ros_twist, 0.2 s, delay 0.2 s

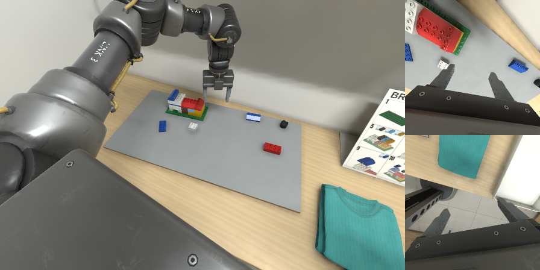R 313 -409 284, 0 0 -100, 61 -79 0, 110. L 632 296 138, 0 0 -100, 55 -84 0, 79. Base. Head 32 51. Camera 115 40 611, 53 33 -78, 53 -85 0

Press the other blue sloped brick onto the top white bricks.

right_twist: {linear: {x: -0.004, y: -0.004, z: -0.001}, angular: {x: 0.00, y: 0.00, z: 0.00}}
right_gripper: {position: 0.110}
left_twist: {linear: {x: 0.002, y: -0.006, z: -0.001}, angular: {x: 0.00, y: 0.00, z: 0.00}}
left_gripper: {position: 0.079}
cmd_vel: {linear: {x: 0.000, y: 0.000}, angular: {z: -0.41}}
head: {pan: 0.00, tilt: 0.00}
